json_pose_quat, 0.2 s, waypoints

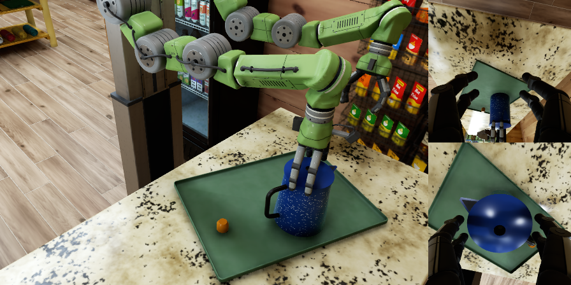R 688 -144 170, 3 1 -100, 25 -97 -1, 124, tips 19 -70 147, 18 70 147, -18 70 147, -18 -69 147. L 648 214 191, 3 -34 -94, 100 8 0, 77, tips 18 47 147, 18 -46 147, -18 -46 147, -18 46 147. Base. Camera 962 -796 730, -54 60 -59, 74 68 2
{"right": {"position": [0.688, -0.144, 0.170], "rotation": [0.005, -0.992, -0.128, -0.015], "gripper": 0.124, "thumb": [0.019, -0.070, 0.147], "index": [0.018, 0.070, 0.147], "middle": [-0.018, 0.070, 0.147], "ring": [-0.018, -0.069, 0.147]}, "left": {"position": [0.648, 0.214, 0.191], "rotation": [0.129, 0.667, 0.725, -0.117], "gripper": 0.077, "thumb": [0.018, 0.047, 0.147], "index": [0.018, -0.046, 0.147], "middle": [-0.018, -0.046, 0.147], "ring": [-0.018, 0.046, 0.147]}, "base": [0.000, 0.000, 0.000]}

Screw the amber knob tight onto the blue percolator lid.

{"right": {"position": [0.686, -0.148, 0.192], "gripper": 0.121, "thumb": [0.019, -0.067, 0.147], "index": [0.018, 0.068, 0.147], "middle": [-0.018, 0.067, 0.147], "ring": [-0.018, -0.068, 0.147]}, "left": {"position": [0.648, 0.215, 0.191], "gripper": 0.068, "thumb": [0.018, 0.042, 0.147], "index": [0.018, -0.042, 0.147], "middle": [-0.018, -0.042, 0.147], "ring": [-0.018, 0.042, 0.147]}, "base": [0.000, 0.001, 0.001]}
